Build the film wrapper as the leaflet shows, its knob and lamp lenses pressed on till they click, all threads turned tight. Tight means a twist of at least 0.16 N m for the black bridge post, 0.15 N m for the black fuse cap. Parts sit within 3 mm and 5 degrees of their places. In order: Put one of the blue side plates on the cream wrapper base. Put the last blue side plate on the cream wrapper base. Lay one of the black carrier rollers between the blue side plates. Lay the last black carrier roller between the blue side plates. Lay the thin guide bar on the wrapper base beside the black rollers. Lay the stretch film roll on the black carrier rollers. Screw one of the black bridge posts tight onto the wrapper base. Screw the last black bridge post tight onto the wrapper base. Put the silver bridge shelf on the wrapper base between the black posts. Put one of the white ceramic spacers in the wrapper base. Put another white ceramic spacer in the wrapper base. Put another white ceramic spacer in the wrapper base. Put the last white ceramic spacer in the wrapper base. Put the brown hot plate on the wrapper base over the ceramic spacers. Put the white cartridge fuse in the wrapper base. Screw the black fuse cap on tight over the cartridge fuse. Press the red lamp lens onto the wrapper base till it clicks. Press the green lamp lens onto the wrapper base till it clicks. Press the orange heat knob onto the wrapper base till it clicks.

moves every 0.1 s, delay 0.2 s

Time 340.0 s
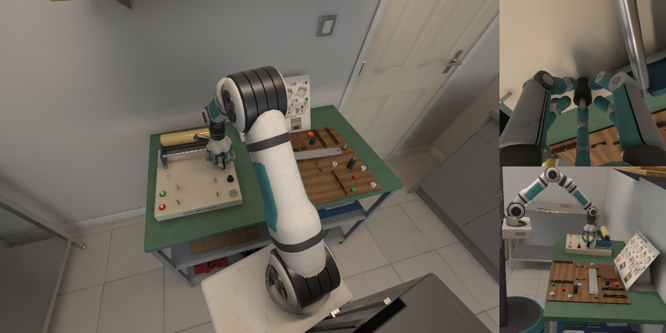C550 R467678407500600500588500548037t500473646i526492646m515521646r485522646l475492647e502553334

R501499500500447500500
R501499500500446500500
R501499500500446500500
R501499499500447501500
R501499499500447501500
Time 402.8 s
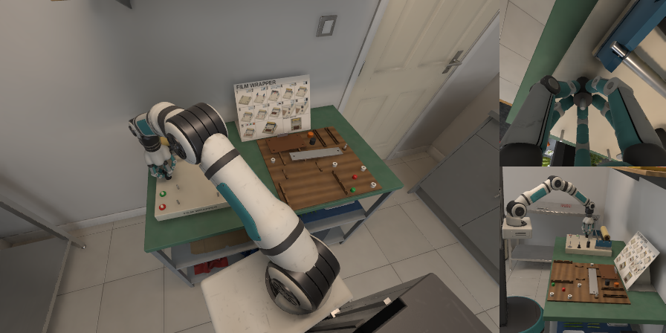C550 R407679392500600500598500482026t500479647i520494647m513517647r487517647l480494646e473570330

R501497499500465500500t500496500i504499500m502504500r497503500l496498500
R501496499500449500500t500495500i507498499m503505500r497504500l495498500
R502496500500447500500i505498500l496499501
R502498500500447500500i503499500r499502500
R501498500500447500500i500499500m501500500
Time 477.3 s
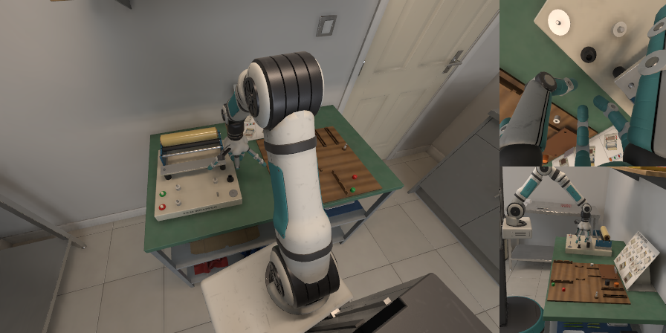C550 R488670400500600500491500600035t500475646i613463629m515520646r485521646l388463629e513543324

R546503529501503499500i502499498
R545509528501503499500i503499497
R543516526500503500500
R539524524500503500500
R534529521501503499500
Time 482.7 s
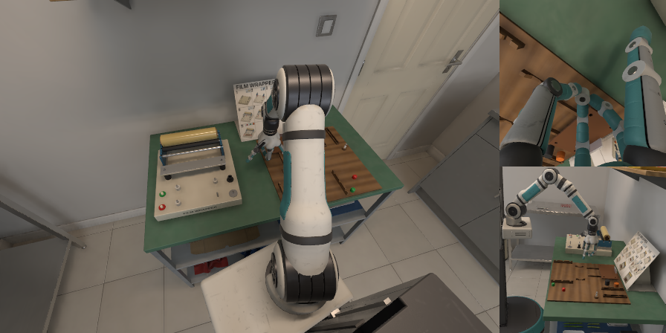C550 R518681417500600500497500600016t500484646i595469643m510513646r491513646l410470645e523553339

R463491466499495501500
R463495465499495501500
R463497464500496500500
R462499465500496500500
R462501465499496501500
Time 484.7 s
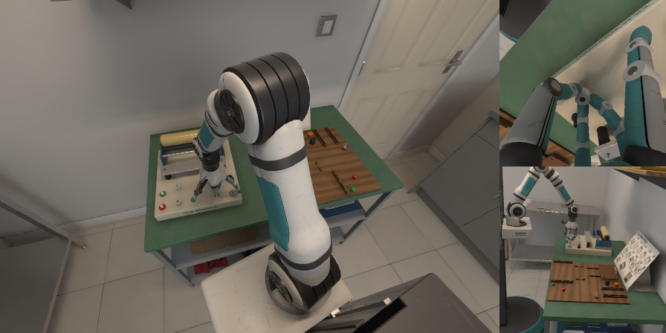C550 R465678369500600500477500597016t500484646i595469643m510513646r491513646l411471645e504540313

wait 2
R501500500
R501501500
R501502499
R501503499
R502503499
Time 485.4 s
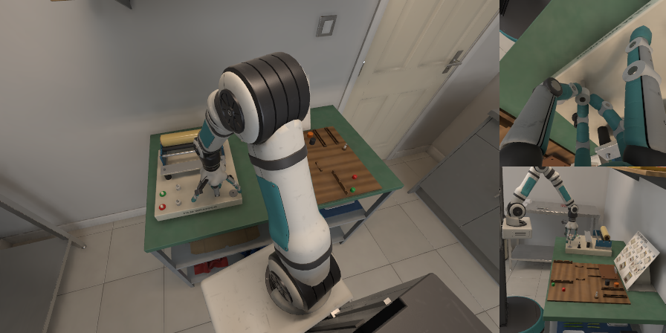C550 R465679369500600500477500597016t500484646i595469643m510513646r491513646l411471645e504540313

R502504500
R501505500
R501505500
R501504499
R502504499
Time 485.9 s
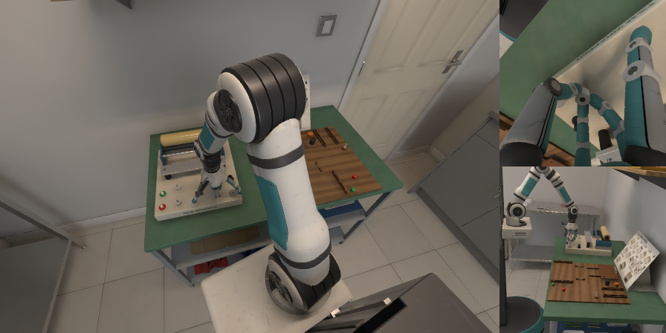C550 R465681369500600500477500597016t500484646i595469643m510513646r491513646l411471645e503541315

R501505500
R501505500
R501505500
R502505499
R502505500m494493495
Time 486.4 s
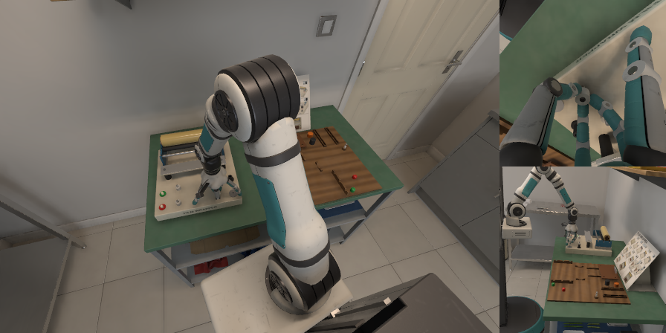C550 R465684369500600500477500597016t500484646i595469643m510513646r491513646l411471645e502542316

R501504500
R501504500
R501505500
R501504499
hold
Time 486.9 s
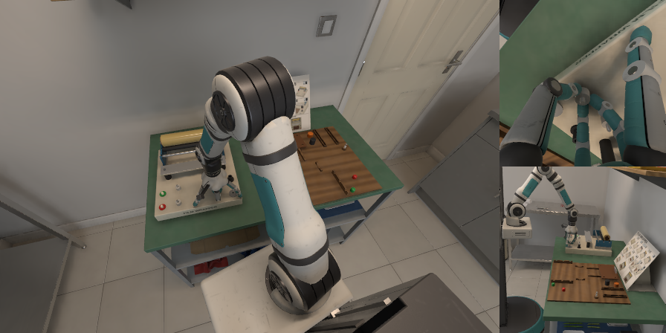C550 R465687369500600500477500597016t500484646i595469643m510513646r491513646l411471645e501543318

hold
R502500500t500505498i502499499m497497498r503497498
R502499500t500499500i501500500m500499500r500499500
Rm500501500r500501500
Rm500501500r499501500
Rt500500499
Rt500499500i502499499m501501500r499502500l498499499
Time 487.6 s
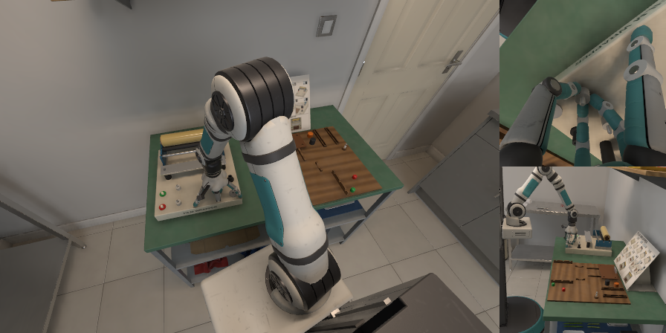C550 R465688369500600500477500597018t500482646i595470643m510514646r490513647l411471645e500544319

Rt500495500i505498497m503504500r497505500l494498497
Rt500494500i510496493m503505500l486495492
Rt500496500i513495490m502504500r497503500l484495490
Ri510497492r498502500l485495490
Ri505499496l490497493
Ri504499497l494498495
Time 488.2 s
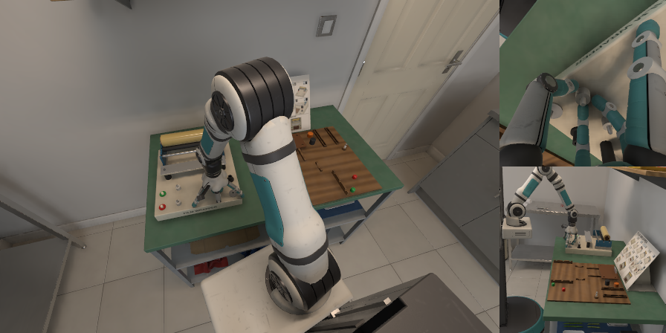C550 R466688369500600500477500597029t500476646i603467638m513518646r487518646l399467638e500544319

Rl497499497
hold
R501497499i505498495l497499497
R501487499
R502476500t500497500i503499497m502502500r498502500
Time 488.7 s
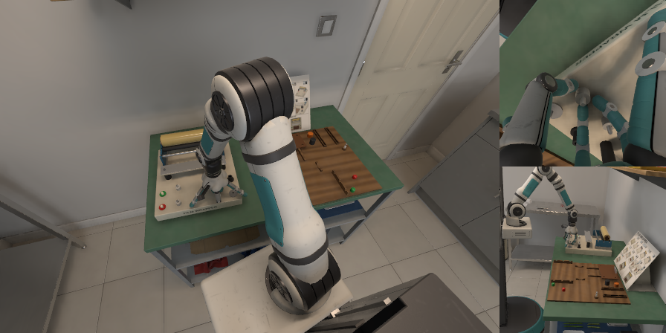C550 R466688369500600500477500597031t500476646i609465633m514519646r486519646l390464632e500544319

R506473504t500494500m504505500r496505500
R511477509t500491500m506508500r495507500
R518487516t500490500m507509500r494509500
R523495521500499500500t500489500m507509500r493510500
R526499523t500489500m507509500r493510500
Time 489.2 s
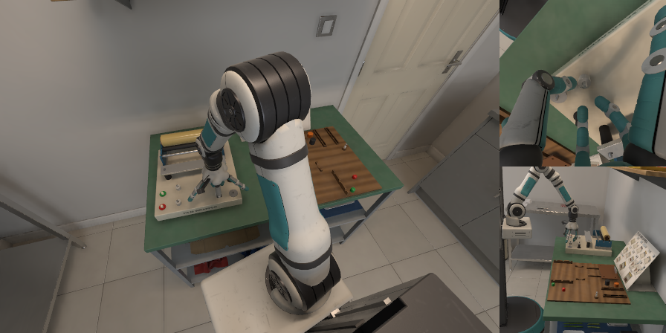C550 R468678371500600500477500597042t500470646i613463629m517523646r483523646l389464631e505539314

R526499522t500489500m507510500r493510500
R526499522t500489500m507510500r493509500
R525499522t500489500m507510500r493509500
R525500522t500489500m507509500r493509500
R526500522t500489500m507509500r493510500
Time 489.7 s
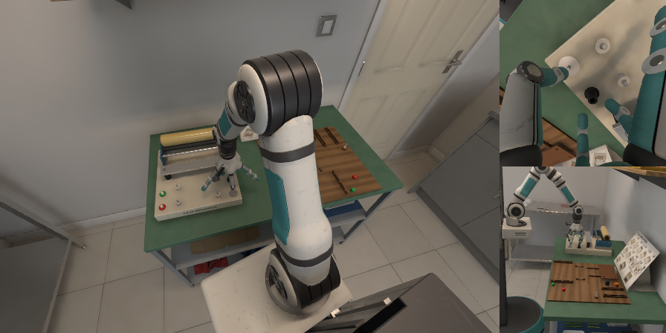C550 R480677382500600500476500597077t500453646i613463629m527537646r473537646l389464631e510541318

R526499522t500489500m507510500r493510500
R525499522t500489500m507510500r493510500
R525499522500499499500t500489500m507510500r493510500
R526499523t500489500m507509500r493509500
R526499523t500488500m507509500r493509500
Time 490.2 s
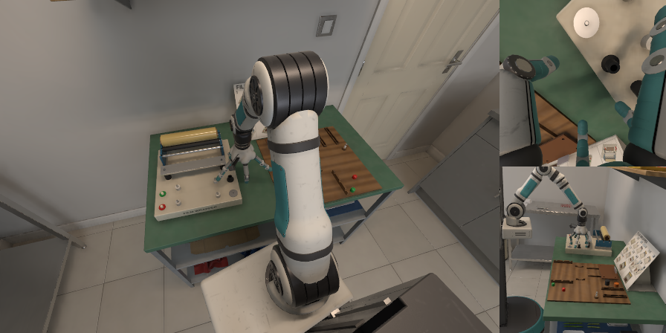C550 R493677394500600500476500597112t500436646i613463629m538552647r463552646l389464631e514543324

R525500522t500489500m506508500r494508500
R525500522
R525499522t500498500
R525499522
R525499522
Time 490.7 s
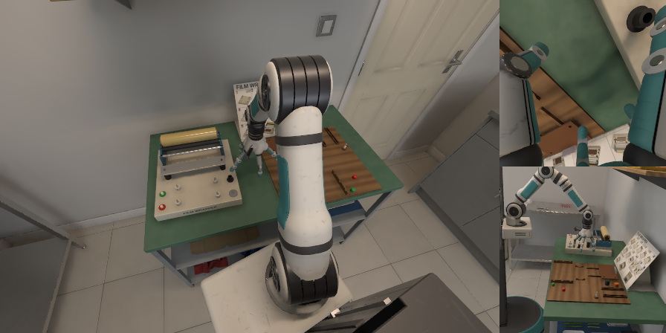C550 R506677407500600500475500597145t500418646i613463629m547565647r453564647l388464630e519547331

R525499522
R525499522
R525499522
R525500522501499500500
R525500522
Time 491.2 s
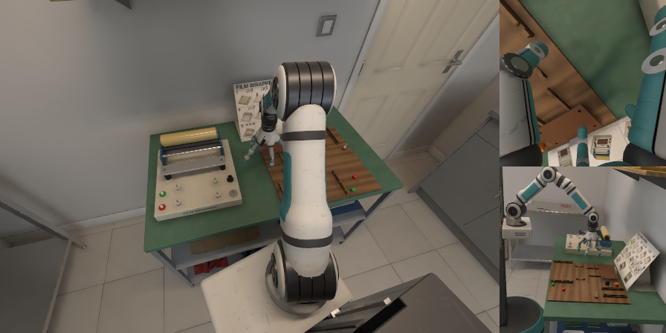C550 R519677419500600500476501597146t500419646i613463629m548565647r452565647l388464630e524552338

R524500522
R523501523500500500500
R522502524
R521503525
R519504526
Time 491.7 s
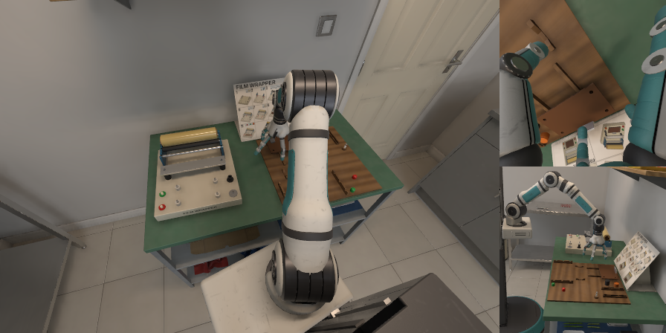C550 R532677431500600500475500597146t500419646i613463629m548565647r452565647l388464630e529560346

R518506526
R516508527
R515509527
R513510527501499500500
R510510526
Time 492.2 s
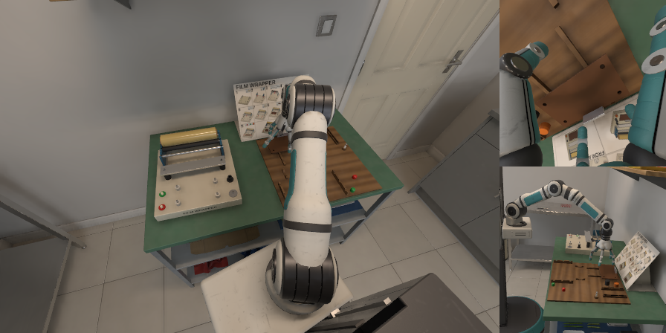C550 R542681446500600499475501597146t500419646i613463629m548565647r452565647l388464630e534573355

R507508522
R504505512
R502501503
hold
hold
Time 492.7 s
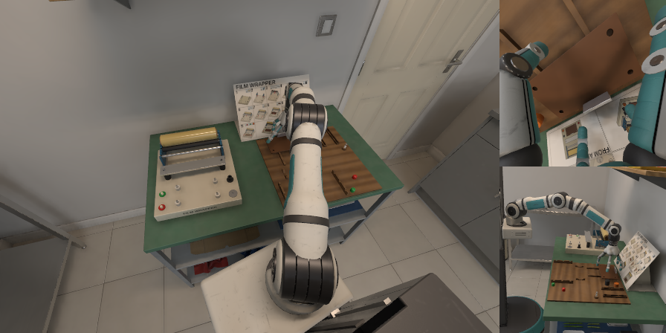C551 R547686458500600499474500597146t500419646i613463629m548565647r452565647l388464630e536590362

hold
hold
R498498499
hold
hold
hold
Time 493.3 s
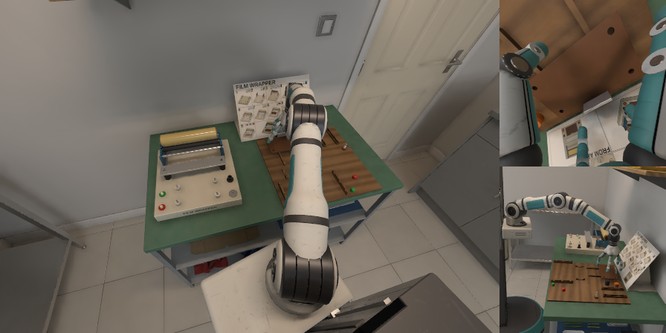C551 R547686458500600500474500597146t500419646i613463629m548565647r452565647l388464630e536590362

R500506498
R500514498
R500518498
R500517498
R500516498
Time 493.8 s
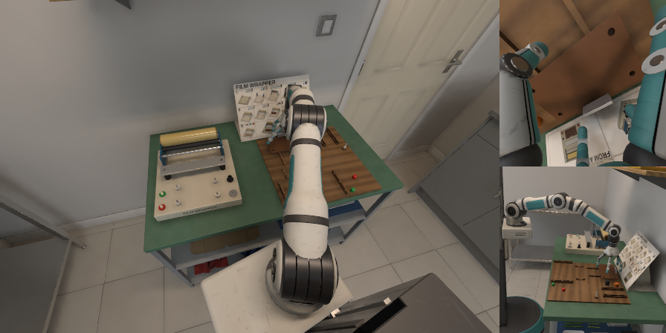C550 R547688458500600500474500597146t500419646i613463629m548565647r452565647l388464630e536591363

R500514499
R500508499
R500502499
hold
Rt500504500m499499500r501499500
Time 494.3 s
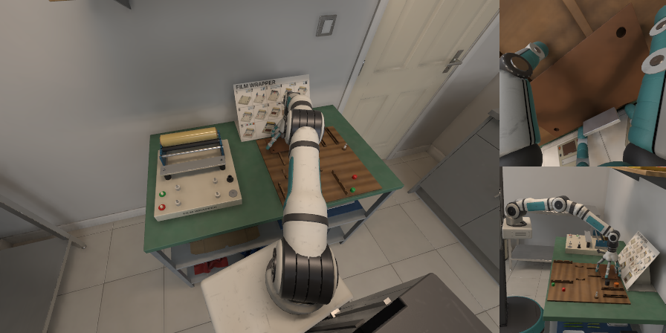C551 R547697458500600500474500597146t500419646i613463629m548565647r452565647l388464630e536595364

Rt500507500m497496500r503496500
hold
Rm497496500r503496500
Rm497496500r503496500
Rt500501500m497496500r503496500
Rt500502500m497496500r503496500
Rt500503500m497496500r503496500
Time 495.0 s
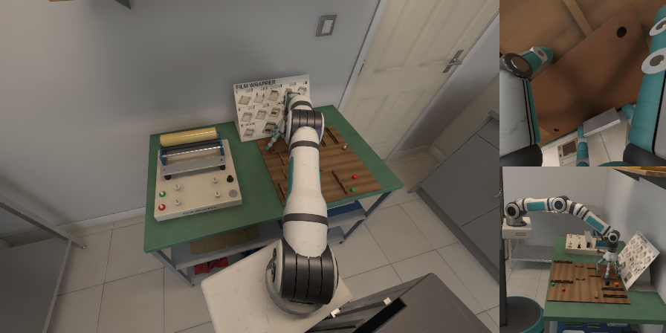C551 R547697458500600500474500597130t500426647i613463629m543559647r457559647l388464630e536595364

Rt500503500m497496500r503496500
Rt500503500m497496500r503496500
Rt500504500m497496500r503496500
Rt500504500m499500500r500500501
Rt500500501m499499500r501499500
Rt500511500i498501502m494491500r507491500l501500500
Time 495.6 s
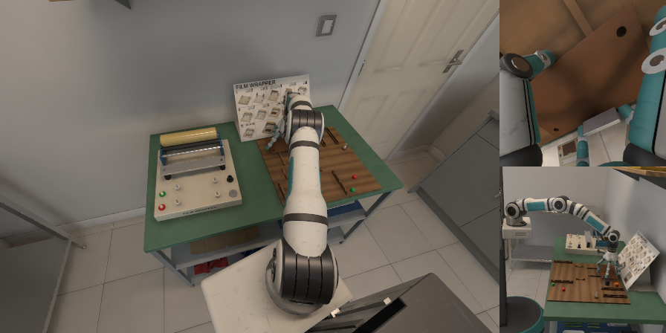C551 R547697458500600500474500597120t500430646i613463629m539554646r461554646l388464630e537595364

Rt500522499i494502505m488482499r513481499l503501503
Rt500531496m483476497r516476497l506502505
Ri494502505m485477497l506502505
Rt500532495i494502505m486475496r515475496l506502504
Ri494502505m488475496r513475496l506502504
Ri494502504m489475496r512474496l505502504
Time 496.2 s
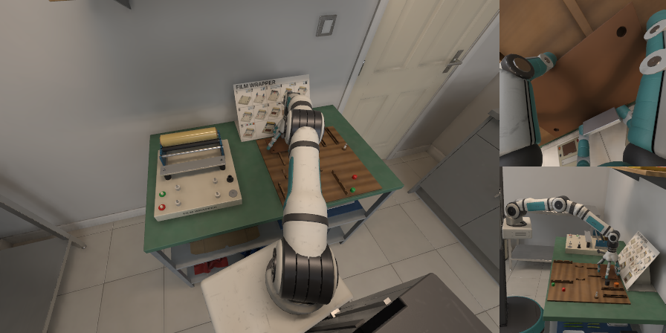C551 R547697458500600500474500597113t500433647i607465634m534553646r465553647l395466636e537595364

Ri494502504m489474496r511474496l506502504
R500497498
R500486498i493502504m490474496r510473496l504501503
R500473498m491473496r509473496l507502504
R501461495
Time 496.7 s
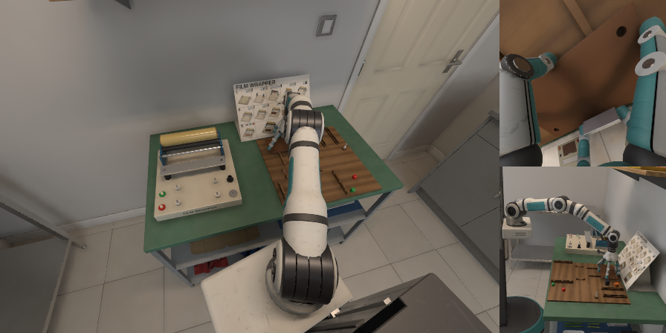C551 R547697458500600500474500597112t500433646i602467638m534552646r466553647l397467638e536595364

R502457489i493502504m492473496r509473496l505501503
R503453482l506502504
R500454476
R488461470m492473496r508472496
R474472467499501500500
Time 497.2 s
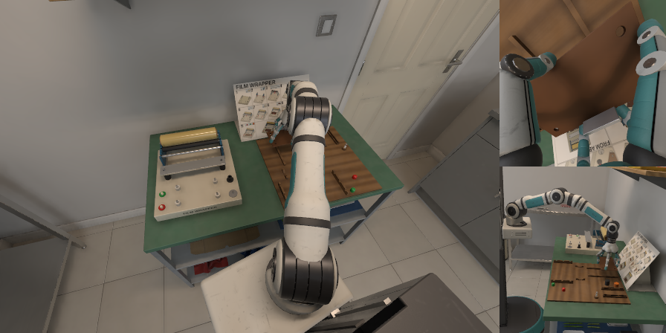C551 R548679453500600500474500597112t500433646i600467639m535552646r465552647l397467637e537580358

R463484467m493473496r507472496
R458493468
R456498469
R456498469m494473496r506472496
R457497469
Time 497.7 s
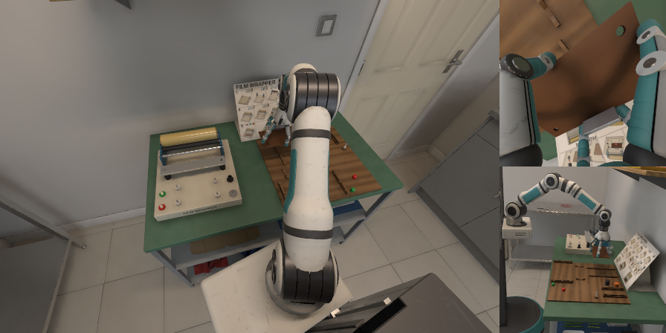C550 R534667438500600500475500597112t500432646i600467639m535552646r465552647l397466638e530560346

R457497469
R457498469m495473497r505472497
R456498469
R457498469500501500500
R457498469i494503504m496473496r504472496
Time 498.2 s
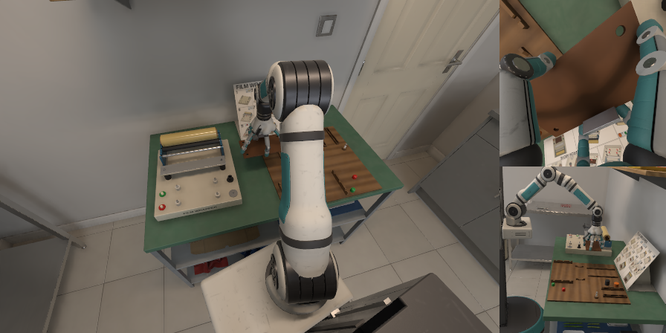C550 R511667421500600500475500597112t500432646i600467639m535551647r465551647l397466637e521550335

R457498469
R457498469
R457498469
R458498469m497473496r503473496
R458498470
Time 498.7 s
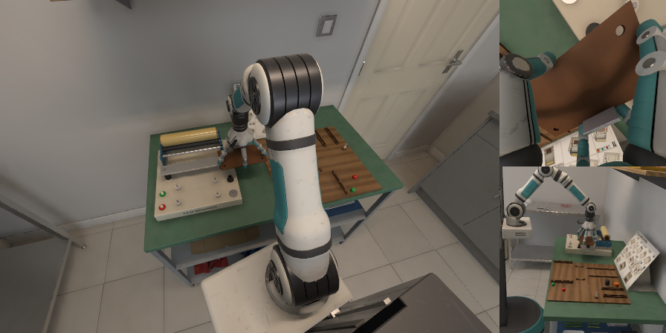C550 R487667405501600501476500597112t500432646i600467639m536551647r465551647l397466637e512545326

R457498470
R457498469m498473496r502472496
R457498470499501501500
R458499470
R460502471
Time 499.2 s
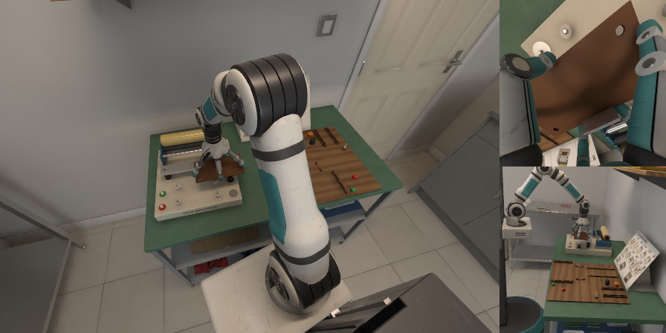C550 R464667389501600501476500597112t500432646i600467639m536551647r464551647l397466637e504542319

R466514474m499473496r501472496
R474525480
R485529489
R495524496
R501513499m499473496r500472496
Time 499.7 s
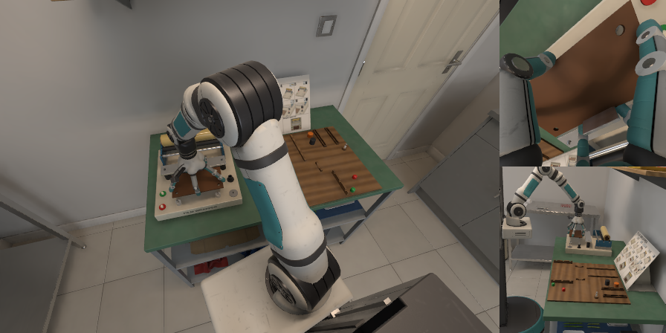C550 R444673376501600500477500597113t500431646i600467639m536551647r464551647l397466637e495545317

R502503499
hold
Rm500473496r499472496
hold
hold
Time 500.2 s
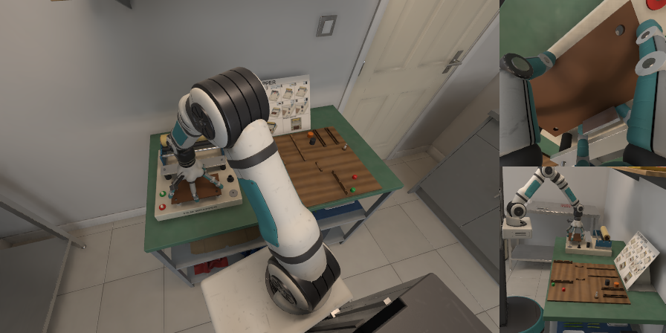C550 R443680374500600500477500597113t500431646i600467639m536551647r464551647l397466637e492548319

R502498500
R503498500
Rm501473496r498473496
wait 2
R501498501
R501500502m502473496
R501502502
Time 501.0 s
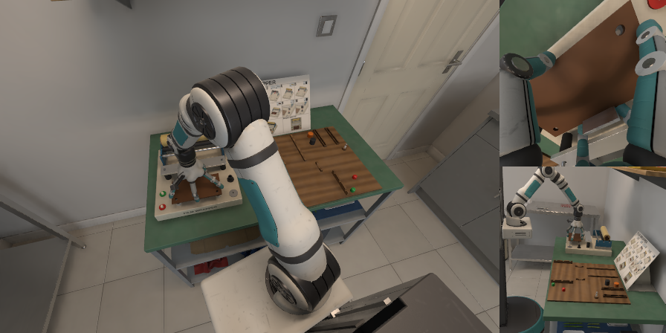C550 R443680374500600500477500597113t500431646i600467639m536551647r463551647l397466637e492547319

R501503501
R501503500
R501503499501500501500t500534496i494503504m503473496r497472496
R501503499
R501502499
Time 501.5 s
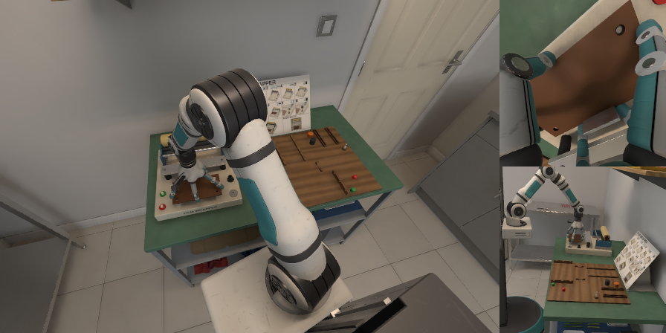C550 R443683375500600500477500597113t500431646i600467639m537550647r464551647l397466637e491549321

R502503500
R501503500
R501502500
hold
hold
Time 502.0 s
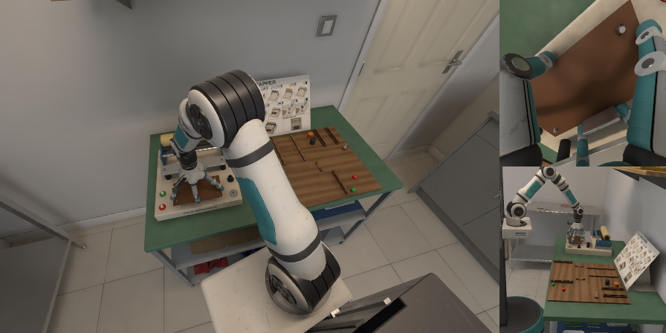C550 R443685375499600500477500597113t500431646i600467639m537550647r463550647l397466637e491550321

Rt500524498i496502503m497482498r502482498l504502503
Rt500507500i499501501m500495500r500495500l501501501
Rt500499500i499500500m501500500r499500500l501500500
Ri499500500m501500500r499500500l501500500
Rm501500500r498500500
Rt500500501i500501501m502500500r498500500l501501501
Rt500497500i499501501m503502500r497502500
Rt500495500i504499498m506507500r494506500l499500500
Rt500494500i505499496m508510500r492510500l495499497
Ri508498494l492498493
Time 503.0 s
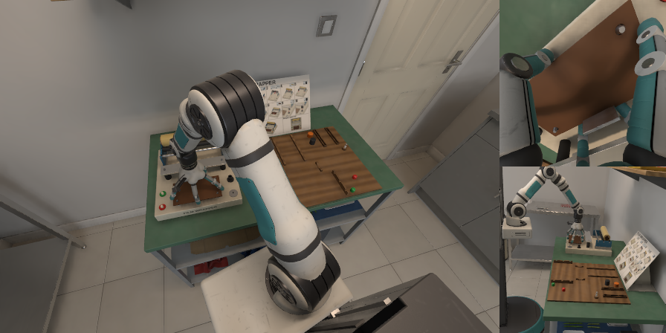C550 R443685375499600500477500597119t500427646i601466638m538553647r462553647l397466637e490550322

Rt500499500i508498493m503504499l493498494
Rt500501500i507498494r499501499
hold
Rl499500499
hold
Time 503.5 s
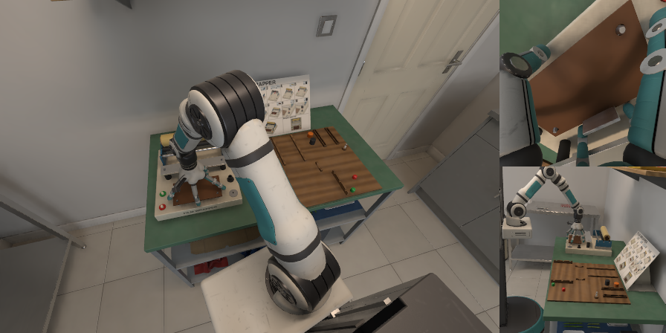C550 R443685375499600500477500597138t500422646i610464631m546562646r454562647l388463630e490550322

hold
R502486499
R502472499t500502500m498498500r502498500
R503460500t500506500m496495500r504495500
R508459503t500509500m494493500r506493500
R524470510t500510500m493491500r506491500
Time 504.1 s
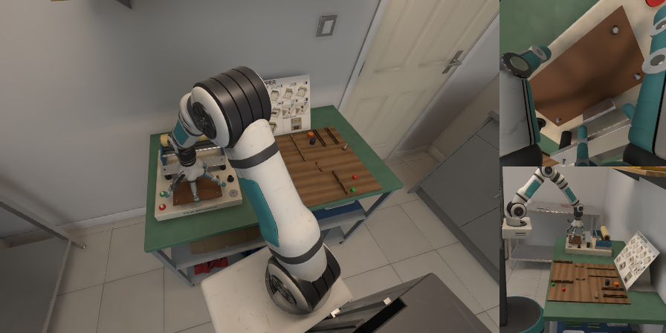C550 R443678375499600500477499597136t500424646i612463629m545561646r455561646l387463629e493547319

R540485517t500508500m493491500r507491500
R549495521t500506500m493491500r507491500
R551498521t500505500m493491500r507491500
R551499521500499499500t500506500m493491500r507491500
R550498521t500507500m493490500r507490500
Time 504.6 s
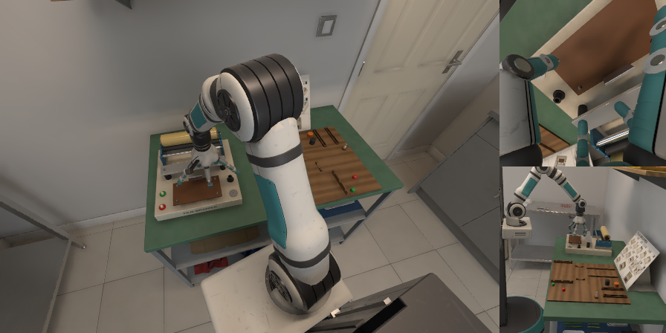C550 R460667383499600500477500597105t500437646i612463629m535548646r465548646l387463629e503541316

R550499521t500508500m493490500r507490500
R551500521t500509500m494491500r507491500
R551500521t500510500m494491500r507491500
R551499521500499500500t500510500m494491500r507491500
R550499521t500511500m494491500r506491500
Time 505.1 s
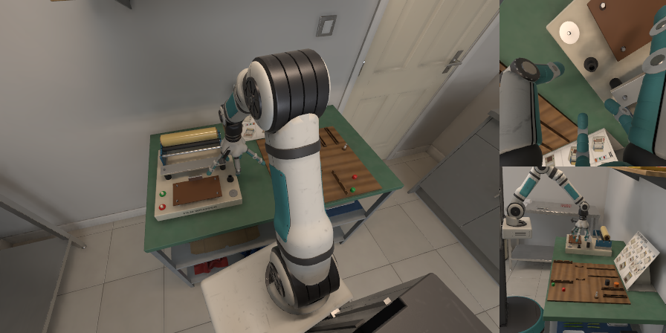C550 R486667394499600500476500597075t500448646i612463629m525534646r475534646l387463629e512541319

R550499521t500511500m493491500r506491500
R550499521t500511500m493491500r506490500
R550499521t500511500m493491500r507491500
R550499520t500511500m497496500r503496500
R550499520501499499500t500511500m497496500r503496500
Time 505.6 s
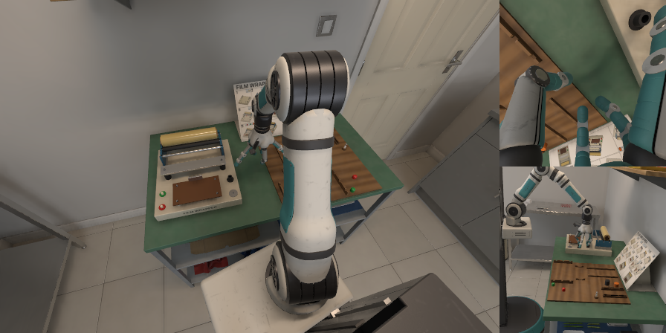C550 R513667406499600499475500597042t500466646i612463629m515521647r485521647l387463629e521543325

R550499521t500504500m499499500r501499500
R550499521t500505497i498501502m495493497r505493497l502501502
R550499521500500499500t500501500i501500500m499499500r501499500l499500500
R550500520t500503501
R550500520
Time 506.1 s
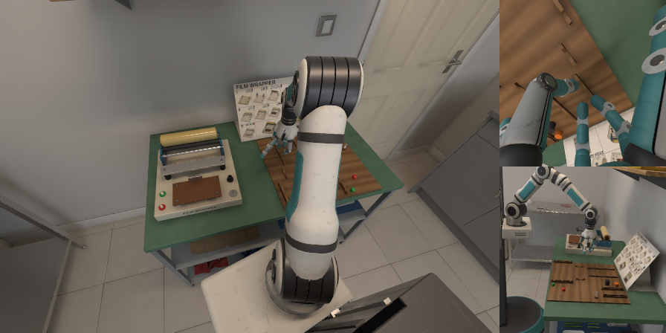C550 R539667417499600500474500596023t500478645i612464630m511515645r490514646l388464630e531547332

R549500521t500503499m498498499r501498499l501500500
R549502521501499499500t500502500m501500500r499500500l499500499
R548507520t500501500m501500500l498499498
R546513518l498499498
R542518517500500500500l498499498
